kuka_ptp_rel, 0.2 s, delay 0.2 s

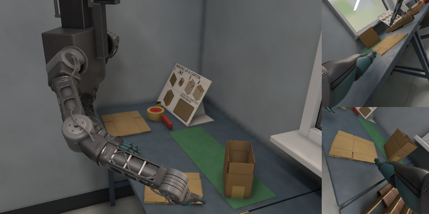R joints 42 52 -41 50 96 -74 -85, 556 -499 871, -3 -9 -100, 40 91 -9, 28, tips 55 104 75, 27 141 101, 4 153 102, -18 145 97. L joints -27 -1 -65 100 -75 -66 73, 209 -126 815, 29 -2 -96, -96 3 -29, 30, tips 55 -104 75, 26 -144 97, 4 -153 102, -17 -145 97. Torso joints 428. Base. Camera 632 -1304 1652, -17 90 -41, 98 19 1

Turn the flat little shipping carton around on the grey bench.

R: PTP_REL {A1 -0.08, A2 0.08, A3 0.02, A4 0.08, A5 0.03, A6 0.00, A7 0.01}
R: GRIP(28.4)
R: SET_index({index_x 0.0, index_y 2.1, index_z -2.1})
L: PTP_REL {A1 -0.07, A2 -0.11, A3 -0.13, A4 -0.14, A5 -0.15, A6 -0.09, A7 0.11}
SET_base({forward -18.6, left -11.3, turn_left 2.67})
